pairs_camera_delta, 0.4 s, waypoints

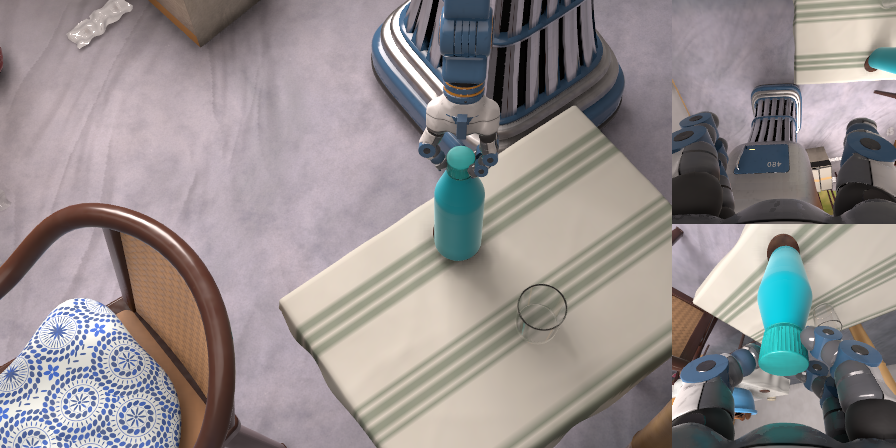R 191 -100 1472, 5 77 64, 99 5 -14, 29, tips 0 -30 114, 22 23 116, -16 21 116. L 496 -406 1374, 8 42 91, -82 54 -18, 115, tips 0 72 116, 15 -71 117, -15 -71 117. Camera 1585, -8 -42 -91

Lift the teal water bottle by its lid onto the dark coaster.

R: position x=-1 y=-6 z=-16 rotation rx=+1.9 ry=-0.3 rz=-0.1 grip=-15 thumb thumb_x=+0 thumb_y=+19 thumb_z=-10 index index_x=-26 index_y=-19 index_z=-15 middle middle_x=+20 middle_y=-16 middle_z=-13 | L: position x=+0 y=+0 z=+0
